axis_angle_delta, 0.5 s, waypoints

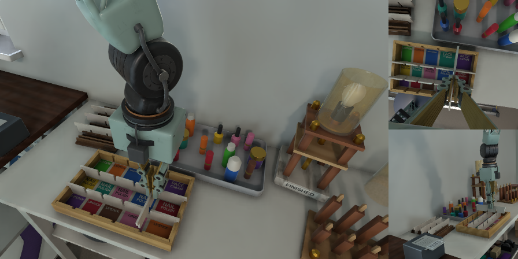R 700 -3 101, 0 1 -100, 59 -81 0, 4. Base. Camera 556 -288 589, 50 55 -67, 79 -61 9

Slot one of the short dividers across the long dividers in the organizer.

position: 0.1 0.0 -3.0; rotation: -0.03 -0.94 0.33 0.1; gripper: 0.0
base: 0.0 0.0 0.0
